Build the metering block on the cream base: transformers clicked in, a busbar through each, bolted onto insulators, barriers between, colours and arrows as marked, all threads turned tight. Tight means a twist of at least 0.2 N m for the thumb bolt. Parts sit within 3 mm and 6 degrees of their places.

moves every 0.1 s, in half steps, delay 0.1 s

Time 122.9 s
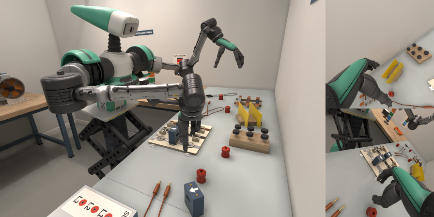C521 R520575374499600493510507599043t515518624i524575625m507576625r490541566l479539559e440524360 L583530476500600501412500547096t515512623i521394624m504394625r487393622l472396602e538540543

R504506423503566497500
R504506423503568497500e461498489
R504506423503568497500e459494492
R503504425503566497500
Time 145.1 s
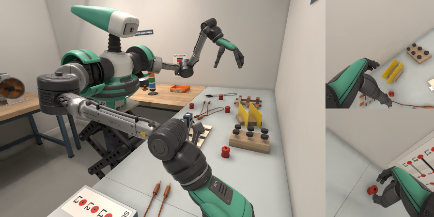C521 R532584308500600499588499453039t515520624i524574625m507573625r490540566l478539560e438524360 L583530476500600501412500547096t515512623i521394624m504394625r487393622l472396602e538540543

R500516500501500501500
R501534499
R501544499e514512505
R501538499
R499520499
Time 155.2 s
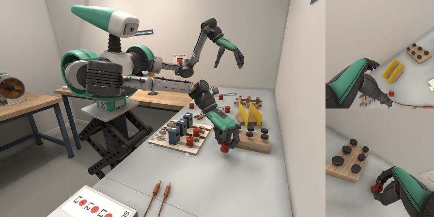C521 R558587394501600500578499437022t516528624i524565625m506565625r490541561l479540555e463519374 L583530476500600501412500547096t515512623i521394624m504394625r487393622l472396602e538540543

R476484596500444503500l500500498
R472486609501438501500
R472488612501436501500r500501497l500501498
R472488612501434501500e504492504
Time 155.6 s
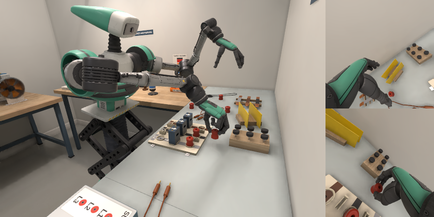C521 R553584414500600500596500472022t516528624i524565625m506565625r490540559l479540553e462516372 L583530476500600501412500547096t515512623i521394624m504394625r487393622l472396602e538540543

R472488612501434501500e510490509
R473494605501440501500m500493498r500501499l500501499e515492513
R477498592501446501500
R482512568501460501500
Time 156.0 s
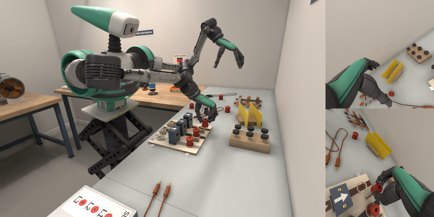C521 R547582436500600500599500516022t516528624i524565625m506565625r490542557l478541551e463514374 L583530476500600501412500547096t515512623i521394624m504394625r487393622l472396602e538540543

R491524537501478501500r500501499
R496526513
R499516501
hold
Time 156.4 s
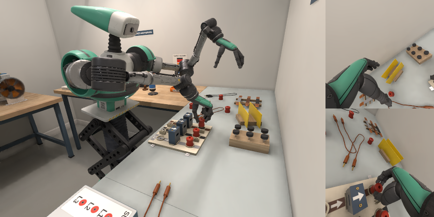C521 R546586443499600500595501530022t516528624i524565625m506565625r490543556l478541551e466517376 L583530476500600501412500547096t515512623i521394624m504394625r487393622l472396602e538540543

hold
R500506497503500497500
R498514496505500494500
R497518497
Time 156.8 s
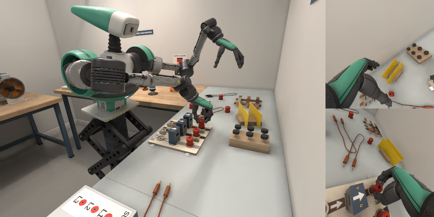C521 R546587443500600501596499530022t516528624i524565625m506565625r490543556l478541551e466517376 L583530476500600501412500547096t515512623i521394624m504394625r487393622l472396602e538540543

R499514499
hold
R500502500
hold
hold
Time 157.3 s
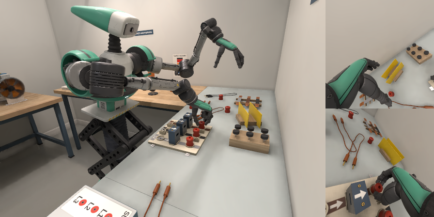C521 R546590443502600503596497529022t516528624i524565625m506565625r490543556l478541551e465520375 L583530476500600501412500547096t515512623i521394624m504394625r487393622l472396602e538540543

hold
Li501500500r500508501l500501501
Li502500500m501500500r500538496l502520507
Li502500500m502500500r502563471l505552499
Lr502554450l507563471
Lr502528451l505543452
